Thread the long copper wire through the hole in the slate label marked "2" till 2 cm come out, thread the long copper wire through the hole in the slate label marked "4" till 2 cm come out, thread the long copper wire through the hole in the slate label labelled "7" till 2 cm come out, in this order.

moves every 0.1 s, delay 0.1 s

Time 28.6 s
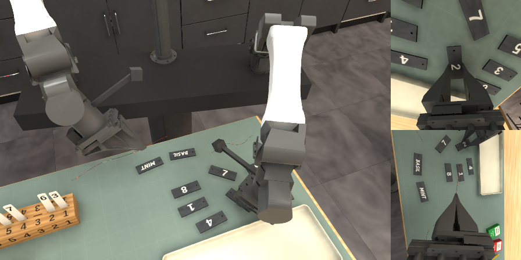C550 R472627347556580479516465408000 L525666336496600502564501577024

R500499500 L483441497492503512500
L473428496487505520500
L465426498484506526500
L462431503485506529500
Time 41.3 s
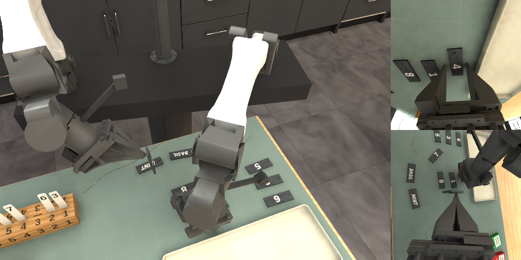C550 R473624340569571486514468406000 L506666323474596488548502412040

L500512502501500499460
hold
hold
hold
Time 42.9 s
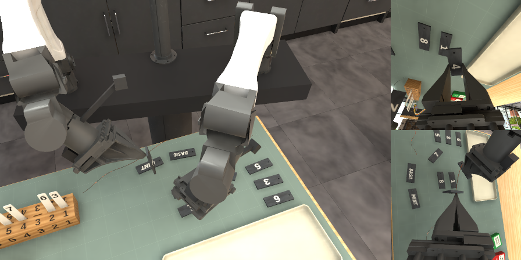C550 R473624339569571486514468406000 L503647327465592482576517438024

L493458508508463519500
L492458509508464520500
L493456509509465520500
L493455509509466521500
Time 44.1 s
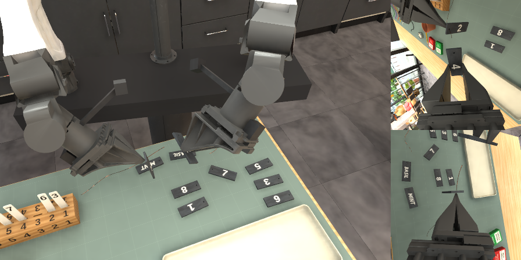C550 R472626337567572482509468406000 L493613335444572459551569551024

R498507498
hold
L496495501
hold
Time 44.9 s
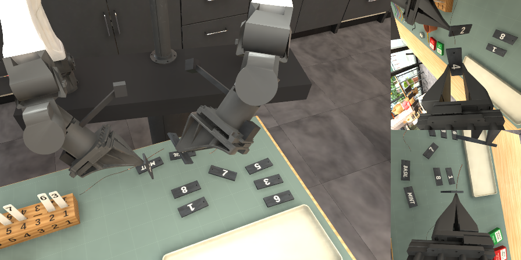C550 R471626337567572482509469405000 L492613335444572459550569552024

hold
hold
hold
hold
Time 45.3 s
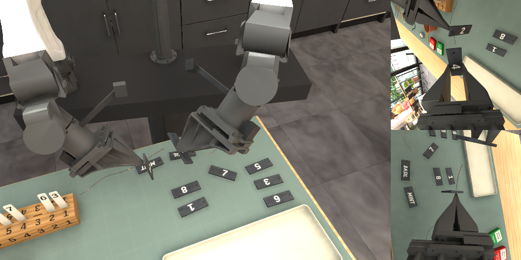C550 R471626337567572482509469405000 L492613335444572459550569552024

hold
hold
hold
hold
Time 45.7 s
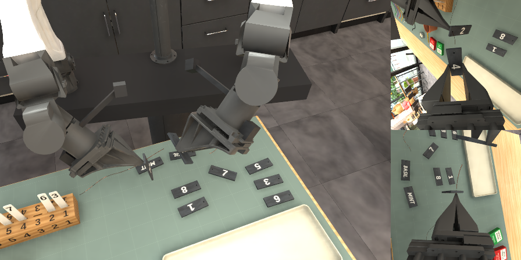C550 R471626337567572482509469405000 L492613335444572459550569552024

hold
hold
hold
hold
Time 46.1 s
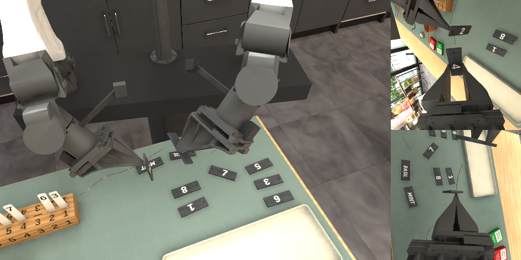C550 R471626337567572482509469405000 L492613335444572459550569552024

hold
hold
hold
hold
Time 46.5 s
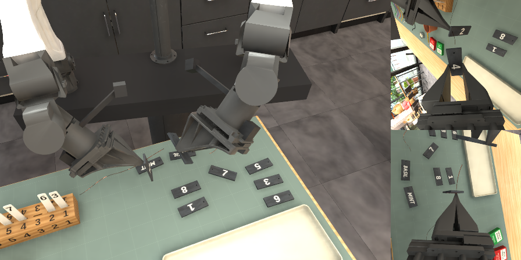C550 R471626337567572482509469405000 L492613335444572459550569552024

L495505498500499501500
L492513496501498501500
L490517495501498501500
L489517495502498501500
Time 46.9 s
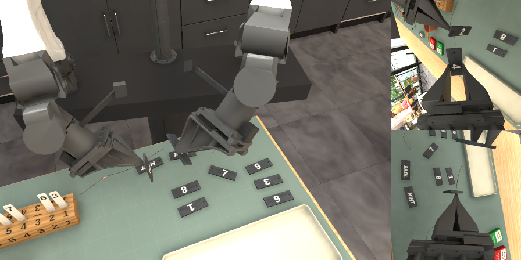C550 R471626337567572482509469405000 L491615335444571458549569553024

L492515497
L495512499502499500500
hold
hold
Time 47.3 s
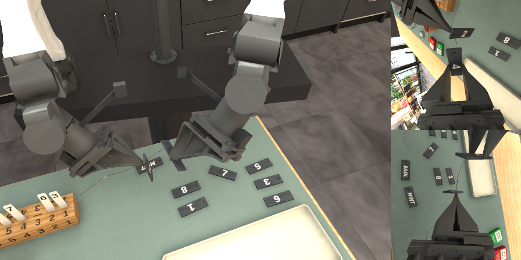C550 R471626337567572482509469405000 L488617334443571458547570554024

R501501500502501499500 L498503500
R503496502503501497500 L498500499500499501500
R503495502504501496500 L498499499
R503495502504501496500 L498500500500499501500
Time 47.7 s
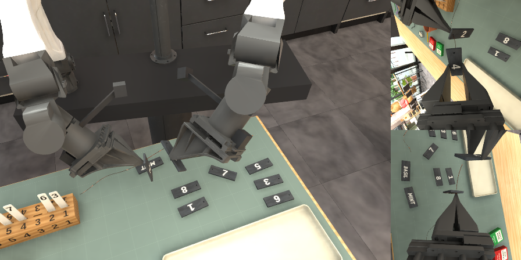C550 R472626337567572483508470405000 L488617334443571458547570554024

R503496502503501497500 L498500500
hold
hold
hold
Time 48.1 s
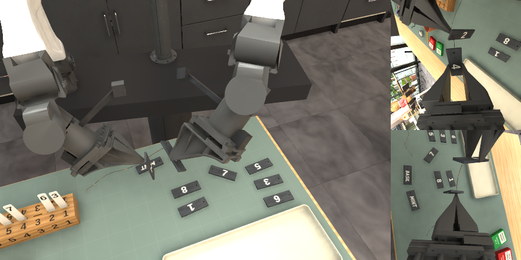C550 R472625337569571484506472404000 L488617333443571458546570555024

hold
hold
hold
hold
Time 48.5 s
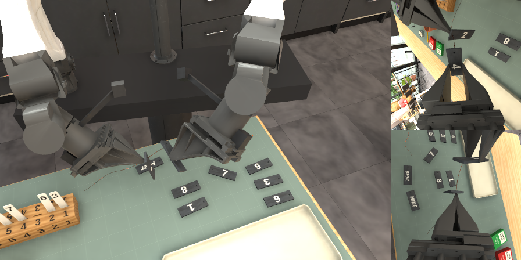C550 R472625337569571484506472404000 L488617334443571458546570555024

hold
hold
R501497501500499498500
R501497502499498498500 L499500500500499501500
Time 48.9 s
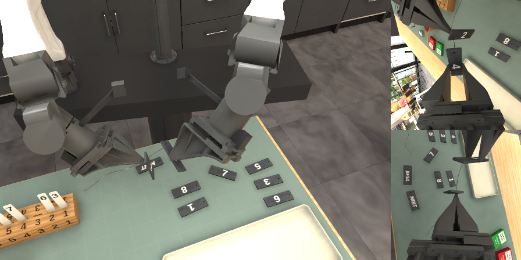C550 R472625337569571484506472404000 L488617334443571458546570555024

hold
R502498502
hold
hold
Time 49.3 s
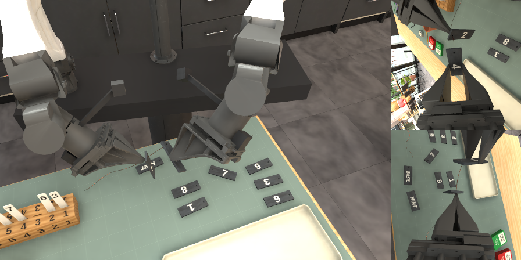C550 R473625338569570484507472404000 L488618334443571458546570555024

hold
hold
hold
hold
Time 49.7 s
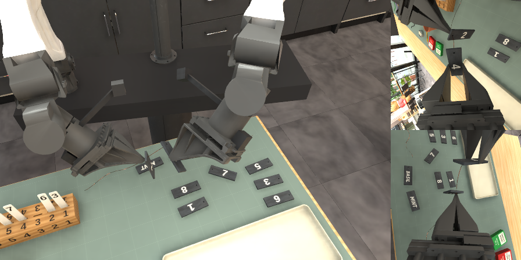C550 R472625337569570484507472404000 L488618334443571458546570555024

hold
hold
hold
R500500500499499500500 L499499499500499501500
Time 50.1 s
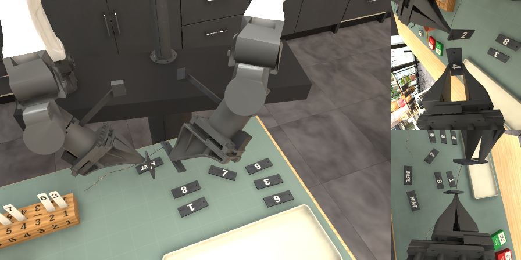C550 R472625337569570484507472404000 L488618334443571458546570555024

R499501499498500501500
R499501499 L498500500500499501500
hold
L499500500
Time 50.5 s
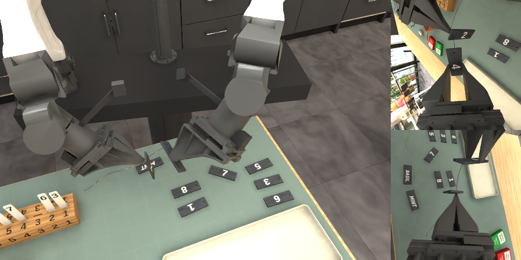C550 R472625337569571484507471404000 L488618333443571458545569556024

hold
hold
hold
hold
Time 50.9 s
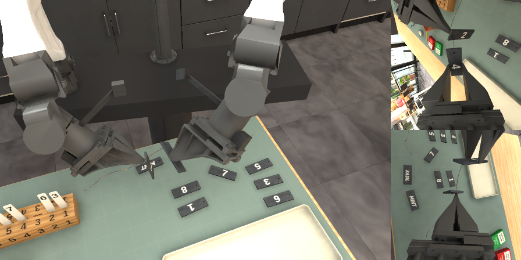C550 R472625337569571484507471404000 L488618334443571458545569556024

hold
hold
hold
hold
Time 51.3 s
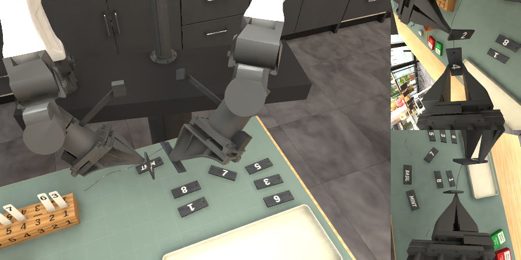C550 R472625337569571484507471404000 L488618334443571458545569556024

L499499499500499501500
R499501499498499501500
L498500500
R500500500
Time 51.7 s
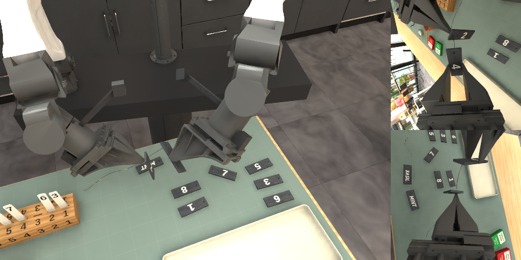C550 R472625337569571484507471405000 L488618333443571458544569557024

hold
hold
hold
hold
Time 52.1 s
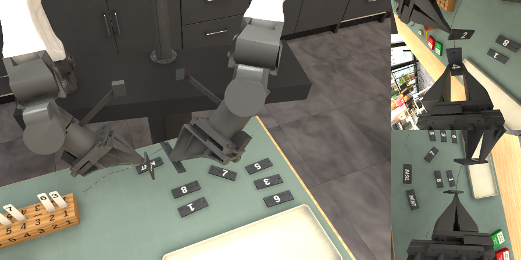C550 R472625337569571484508471405000 L488618333443571458544569557024

hold
hold
hold
hold
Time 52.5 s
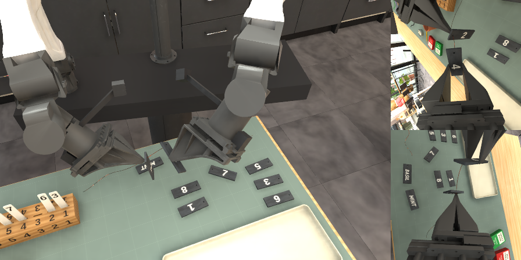C550 R472625337569571484508471405000 L488618333443571458544569557024

R501498501500499499500
R502497502501499498500
R503496503501498497500
R502496502
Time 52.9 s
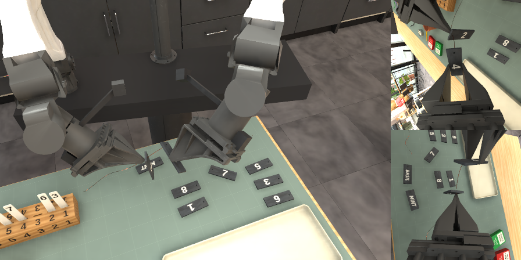C550 R473625338569571484508471405000 L488618333443571458544569557024

R503496502
hold
hold
hold
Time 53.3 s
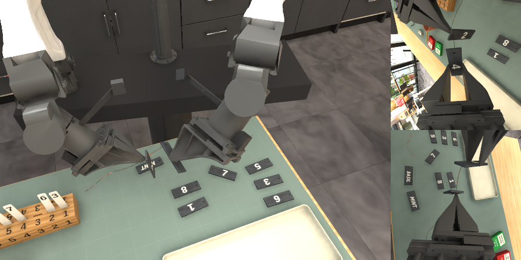C550 R473625338570570485508471405000 L488618333443571458544569557024

hold
hold
L498503500500500500500
L496507500501500500500
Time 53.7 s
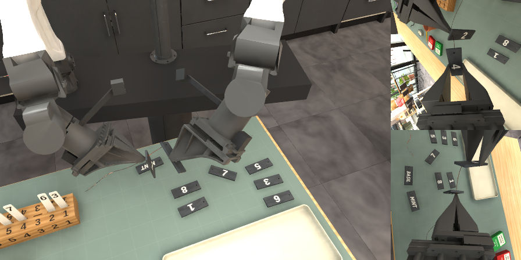C550 R473625338570570485508471405000 L488618333443571458544569557024

L495509500
L493510501
L491511502504499501500
L491511503509497502500
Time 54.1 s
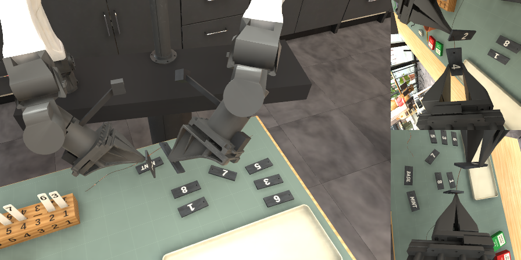C550 R473625338570570485508471405000 L487619334443571458544570557024

L494512503516493504500
L496512502522490507500
L495510502524489508500
L494508502525490508500
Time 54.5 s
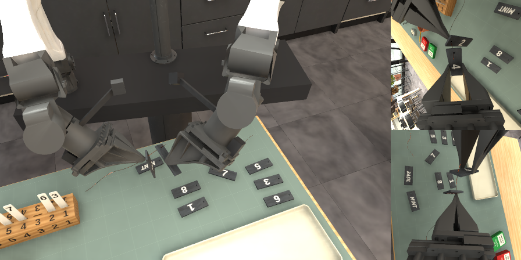C550 R473625338570570485508471405000 L486623335443575466536560571024

L495507503526489508500
L496508503526488509500
L496509504526488509500
L495508504526489508500
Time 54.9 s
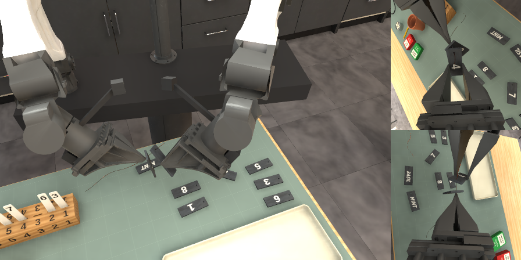C550 R473625338570570485508471405000 L484625336439577482520537591024

L494507504526489508500
L494506504525489508500
L495504503521491507500
L497503502515494505500
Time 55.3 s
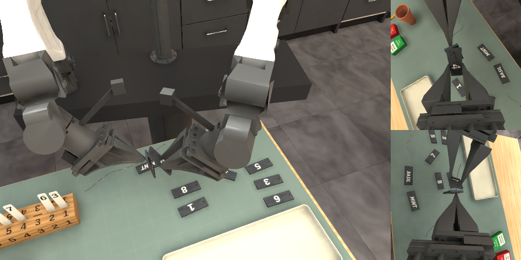C550 R473625338570570485508471405000 L482628338434575497504508600024

L499502500509497504500
hold
hold
hold
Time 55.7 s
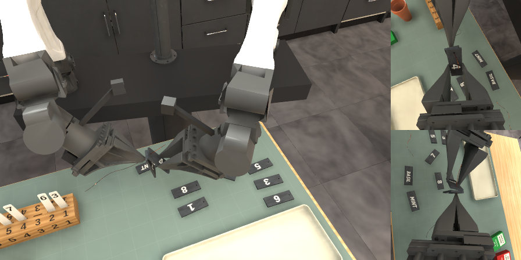C550 R473625338570570485508471405000 L481629339430572502499496600024

L500501499
hold
L500501499501499501521
L500500499
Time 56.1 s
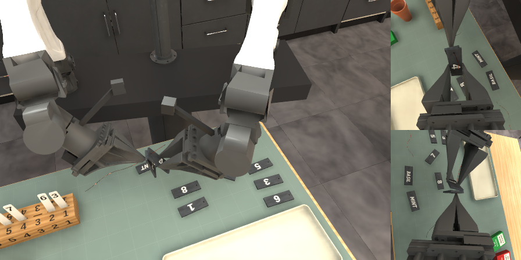C550 R473625338570570485508471405000 L481629339431572502499496600024

L500499499500500501500
hold
hold
hold
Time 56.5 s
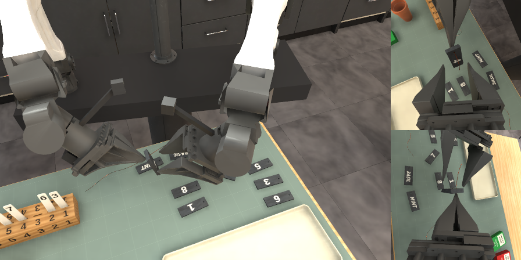C550 R473625338570570485508471405000 L481629339430572502499496600045

hold
hold
L504492500499500501500
L510485500
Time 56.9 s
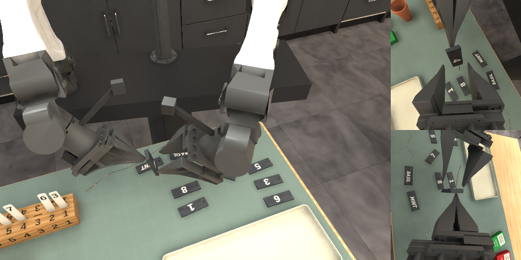C550 R473625338570570485508471405000 L481629339430572502499496600045

L520478500
L529473500498501499500
L534482503495504494500
L536498509493507486497
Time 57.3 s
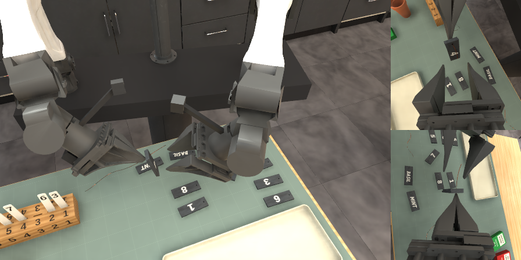C550 R473625338570570485508471405000 L487626339431573504499494600045

L537520517493510479500
L538536522494513474500
L539545526494514471500
L539547525493514470500
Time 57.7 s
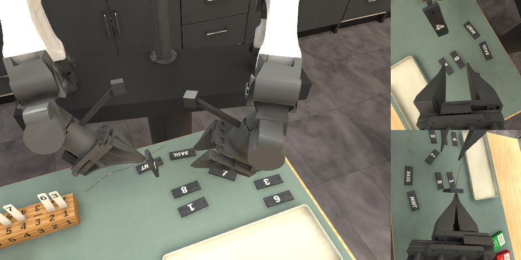C550 R473625338570570485508471405000 L499633344451587505510500599042

L537546523492514471500
L530543521493513474500
L519534516495510481500
L510522509496506490500
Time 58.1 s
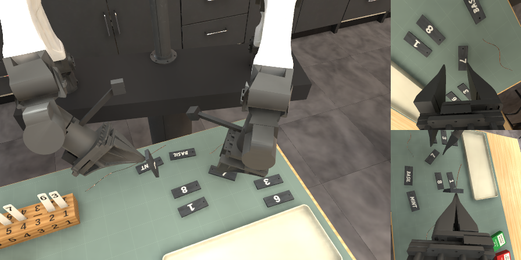C550 R473625338570570485508471405000 L513652353487599504527499596042

L504509502497503496500
hold
hold
hold
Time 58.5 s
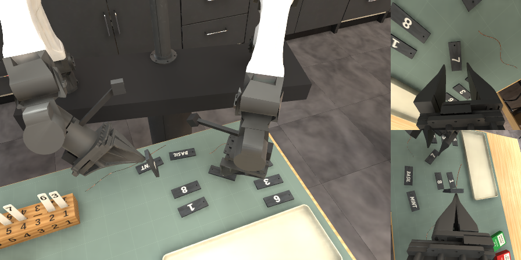C550 R473625338570570485508471405000 L516659355496600503531498595042

hold
hold
hold
hold
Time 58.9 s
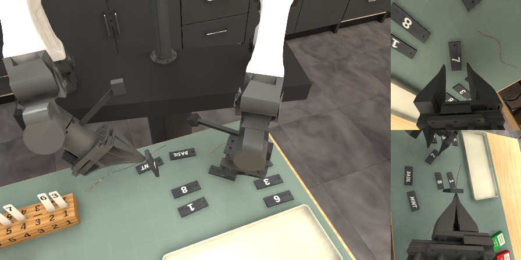C550 R473625338570570485508471405000 L516659355496600503531498595042

hold
hold
L498505501500502501500
L498512502
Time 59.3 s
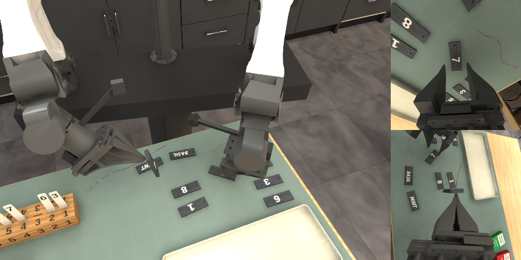C550 R473625338570570485508471405000 L516659355496600503531498595042

L498518503501502501500
L500522503
L499522504
L499518505
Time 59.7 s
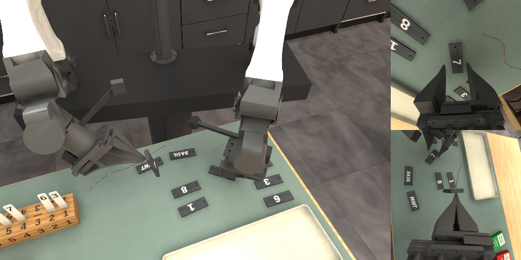C550 R473625338570570485508471405000 L516662355495600502532500595042

L500514504
L499511503
L500509502
L499508503
